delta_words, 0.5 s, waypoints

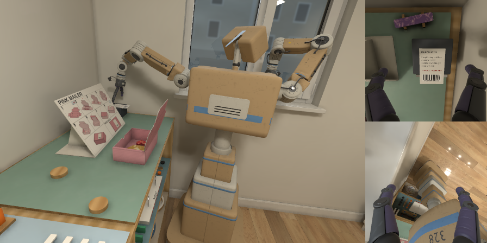R 562 232 1199, -3 100 -2, 40 0 -92, 126, tips 0 -75 146, 0 74 147. L -437 384 1298, -19 98 0, 5 0 100, 126, tips 0 88 137, 0 -88 137. Base. Camera 530, 3 37 93, 100 -8 0

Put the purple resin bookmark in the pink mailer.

R right 0 tipaway 0i500500501 L left 120 down 46 near 43 ccw 7 tipleft 15t500501500i500500500
